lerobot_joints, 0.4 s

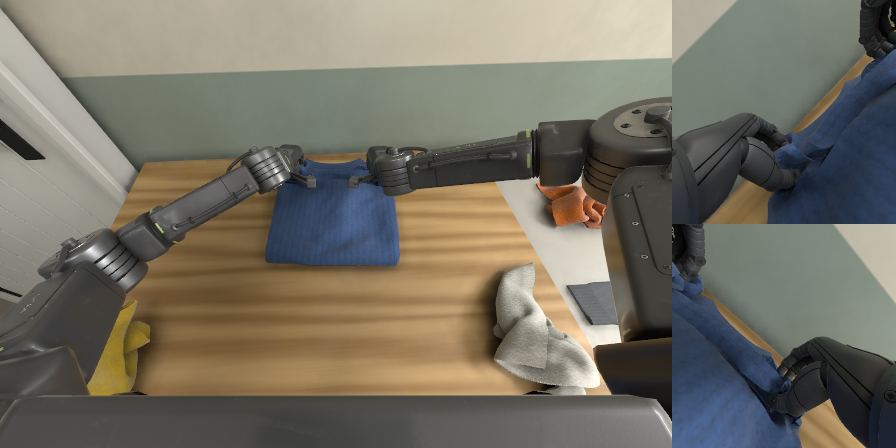R joints 96 29 -121 99 24 -55 103, 621 -93 170, 31 1 -95, 95 5 31, 25, tips 12 20 105, 18 58 105, 3 58 106, -10 58 102, -24 60 92. L joints 53 33 -64 99 16 -63 57, 624 97 170, 31 -4 -95, -94 12 -31, 25, tips 12 -21 105, 18 -58 105, 3 -58 105, -11 -58 102, -23 -60 91. Torso joints 659. Base. Head 0 54. Camera 127 0 637, 58 0 -82, 0 -100 0
{"right_j1.pos": 95.6, "right_j2.pos": 29.4, "right_j3.pos": -121.4, "right_j4.pos": 99.1, "right_j5.pos": 24.4, "right_j6.pos": -54.8, "right_j7.pos": 103.2, "right_grip.pos": 31, "right_thumb_x.pos": 12.5, "right_thumb_y.pos": 20.1, "right_thumb_z.pos": 104.7, "right_index_x.pos": 18.0, "right_index_y.pos": 58.3, "right_index_z.pos": 105.1, "right_middle_x.pos": 3.4, "right_middle_y.pos": 57.8, "right_middle_z.pos": 105.6, "right_ring_x.pos": -10.4, "right_ring_y.pos": 58.3, "right_ring_z.pos": 102.0, "right_little_x.pos": -23.6, "right_little_y.pos": 60.0, "right_little_z.pos": 91.9, "left_j1.pos": 52.9, "left_j2.pos": 32.8, "left_j3.pos": -63.5, "left_j4.pos": 98.5, "left_j5.pos": 16.0, "left_j6.pos": -63.2, "left_j7.pos": 57.3, "left_grip.pos": 31, "left_thumb_x.pos": 12.4, "left_thumb_y.pos": -20.6, "left_thumb_z.pos": 104.8, "left_index_x.pos": 17.8, "left_index_y.pos": -58.3, "left_index_z.pos": 105.2, "left_middle_x.pos": 3.3, "left_middle_y.pos": -58.3, "left_middle_z.pos": 105.2, "left_ring_x.pos": -10.7, "left_ring_y.pos": -58.1, "left_ring_z.pos": 102.3, "left_little_x.pos": -23.4, "left_little_y.pos": -59.7, "left_little_z.pos": 91.5, "t1.pos": 658.6, "forward.pos": 0.0, "left.pos": 0.0, "turn_left.pos": 0.0, "pan.pos": -0.1, "tilt.pos": 54.5}

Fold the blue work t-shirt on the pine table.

{"right_j1.pos": 99.3, "right_j2.pos": 30.6, "right_j3.pos": -121.1, "right_j4.pos": 102.7, "right_j5.pos": 27.6, "right_j6.pos": -56.3, "right_j7.pos": 101.8, "right_grip.pos": 33, "right_thumb_x.pos": 12.0, "right_thumb_y.pos": 19.0, "right_thumb_z.pos": 104.3, "right_index_x.pos": 18.0, "right_index_y.pos": 58.2, "right_index_z.pos": 105.1, "right_middle_x.pos": 3.4, "right_middle_y.pos": 58.0, "right_middle_z.pos": 105.6, "right_ring_x.pos": -10.4, "right_ring_y.pos": 58.5, "right_ring_z.pos": 102.1, "right_little_x.pos": -23.5, "right_little_y.pos": 60.0, "right_little_z.pos": 91.8, "left_j1.pos": 54.7, "left_j2.pos": 33.8, "left_j3.pos": -62.4, "left_j4.pos": 102.1, "left_j5.pos": 18.4, "left_j6.pos": -67.0, "left_j7.pos": 56.5, "left_grip.pos": 32, "left_thumb_x.pos": 12.3, "left_thumb_y.pos": -21.1, "left_thumb_z.pos": 104.9, "left_index_x.pos": 17.7, "left_index_y.pos": -58.1, "left_index_z.pos": 105.1, "left_middle_x.pos": 3.9, "left_middle_y.pos": -58.3, "left_middle_z.pos": 105.6, "left_ring_x.pos": -11.1, "left_ring_y.pos": -57.4, "left_ring_z.pos": 102.7, "left_little_x.pos": -23.3, "left_little_y.pos": -59.7, "left_little_z.pos": 91.5, "t1.pos": 659.6, "forward.pos": 0.0, "left.pos": 0.0, "turn_left.pos": 0.0, "pan.pos": 0.0, "tilt.pos": 54.5}
